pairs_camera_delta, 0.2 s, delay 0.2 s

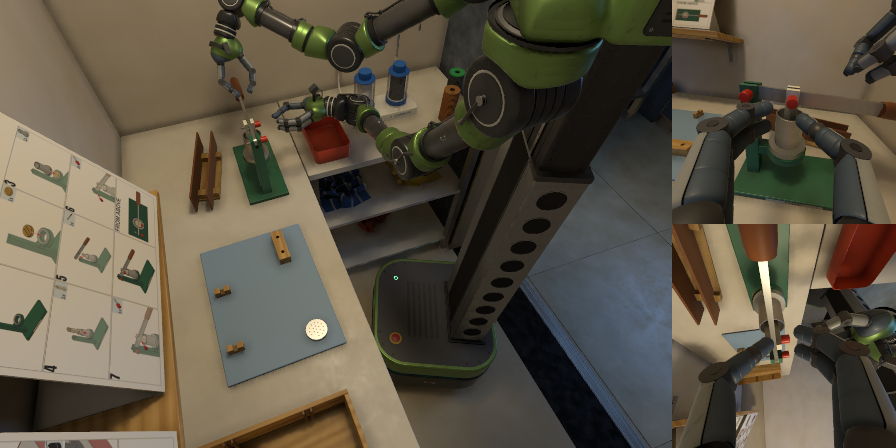R -275 -395 1205, 31 86 41, 90 -40 15, 22, tips 0 -20 145, 12 19 146, -12 19 147. L -167 -310 1211, -90 36 -24, -44 -71 56, 25, tips 0 22 145, 12 -20 146, -12 -21 147. Base. Camera 993, -2 -60 -80

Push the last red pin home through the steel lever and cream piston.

R: position x=+2 y=-3 z=-4 rotation rx=-0.1 ry=+0.1 rz=-0.2 grip=+1 thumb thumb_x=+0 thumb_y=+0 thumb_z=+0 index index_x=+0 index_y=-1 index_z=-1 middle middle_x=+0 middle_y=+0 middle_z=-1 | L: position x=+5 y=+0 z=+0 rotation rx=-0.1 ry=-0.1 rz=-0.1 grip=+1 thumb thumb_x=+0 thumb_y=+0 thumb_z=+0 index index_x=+0 index_y=+0 index_z=-1 middle middle_x=+0 middle_y=+0 middle_z=+0 | base forward=+0 left=+0 turn_left=+0.0
